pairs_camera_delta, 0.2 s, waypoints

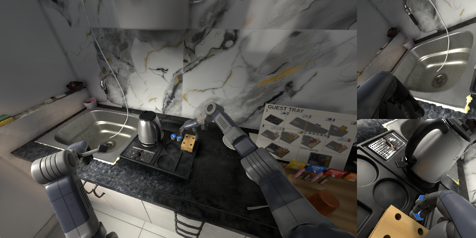R 64 109 758, -1 80 59, -94 -20 26, 70, tips 15 4 124, 24 89 125, 6 89 126, -10 40 65, -21 39 58. L -382 170 548, -12 64 76, 48 71 -52, 0, tips 21 -44 80, 17 -48 125, 6 -44 74, -10 -40 66, -22 -39 60. Base. Camera 1473, 0 -80 -61

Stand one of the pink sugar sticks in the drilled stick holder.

R: position x=+18 y=-13 z=-20 rotation rx=+0.0 ry=+2.5 rz=+1.8 grip=-22 thumb thumb_x=+0 thumb_y=+12 thumb_z=+0 index index_x=+0 index_y=-12 index_z=+0 middle middle_x=+0 middle_y=-12 middle_z=+0 ring ring_x=+0 ring_y=+0 ring_z=+1 little little_x=+1 little_y=+0 little_z=+1 | L: position x=+0 y=+0 z=+0 thumb thumb_x=+1 thumb_y=+0 thumb_z=+0 index index_x=+0 index_y=+0 index_z=+0 middle middle_x=+0 middle_y=+0 middle_z=+0 ring ring_x=+0 ring_y=+0 ring_z=+0 little little_x=+0 little_y=+0 little_z=+0 | base forward=+0 left=+0 turn_left=+0.0
